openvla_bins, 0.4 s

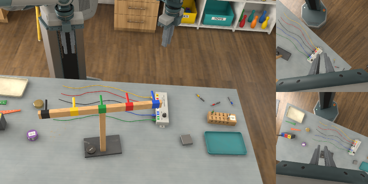R -284 -175 1233, -8 66 75, 97 -12 21, 18. L 133 -234 1407, -8 65 75, 64 -54 54, 18. Camera 2022, 8 -66 -75

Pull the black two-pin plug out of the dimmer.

143 146 161 124 165 172 35 119 199 150 132 97 93 36
